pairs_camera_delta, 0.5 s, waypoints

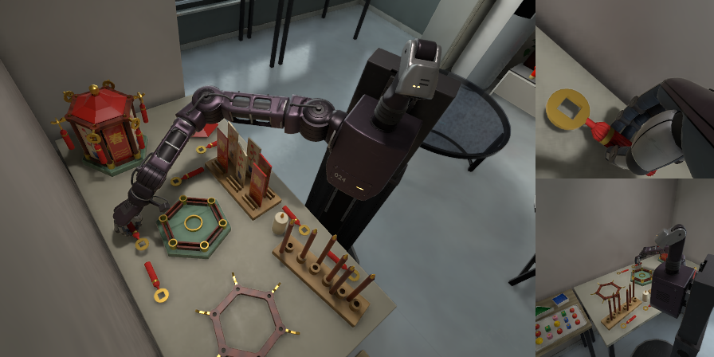R -401 151 932, -12 60 79, -79 42 -44, 13, tips 13 27 105, 20 51 106, 6 52 105, -8 33 51, -18 33 46. Base. Camera 910, 12 -61 -78

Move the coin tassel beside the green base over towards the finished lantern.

position x=-36 y=-51 z=+34 rotation rx=+0.4 ry=-3.2 rz=-4.1 grip=-13 thumb thumb_x=+1 thumb_y=+10 thumb_z=-2 index index_x=-1 index_y=-5 index_z=-2 middle middle_x=+0 middle_y=-4 middle_z=-1 ring ring_x=+0 ring_y=+0 ring_z=-2 little little_x=+0 little_y=+0 little_z=-2 | base forward=+0 left=+0 turn_left=+0.0
